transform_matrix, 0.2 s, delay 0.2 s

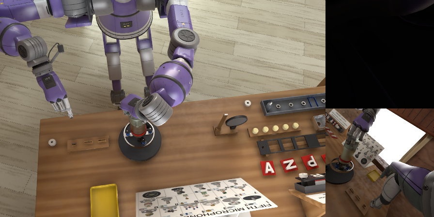R 467 -251 243, 21 7 -98, 92 32 22, 51, tips 15 2 124, 15 91 126, 6 44 74, -10 41 66. L 541 -13 252, 1 -1 -100, 79 61 0, 51, tips 15 -13 124, 24 -79 125, 6 -79 125, -10 -43 56. Base. Camera 988 -22 1147, -45 10 -89, 17 99 3
right matrix: -0.328 0.922 0.208 0.467 0.945 0.320 0.069 -0.251 -0.003 0.219 -0.976 0.243; gripper: 0.051; thumb: 0.015 0.002 0.124; index: 0.015 0.091 0.126; middle: 0.006 0.044 0.074; ring: -0.010 0.041 0.066
left matrix: -0.607 0.795 0.009 0.541 0.795 0.607 -0.006 -0.013 -0.011 0.003 -1.000 0.252; gripper: 0.051; thumb: 0.015 -0.013 0.124; index: 0.024 -0.079 0.125; middle: 0.006 -0.079 0.125; ring: -0.010 -0.043 0.056
base: 0.000 0.000 0.000

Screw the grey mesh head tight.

right matrix: -0.328 0.922 0.208 0.467 0.945 0.320 0.069 -0.251 -0.003 0.219 -0.976 0.242; index: 0.015 0.092 0.125; ring: -0.010 0.041 0.065
left matrix: -0.627 0.779 0.004 0.541 0.779 0.627 -0.001 -0.013 -0.003 0.002 -1.000 0.250; gripper: 0.055; thumb: 0.015 -0.011 0.124; index: 0.024 -0.082 0.125; middle: 0.006 -0.082 0.125
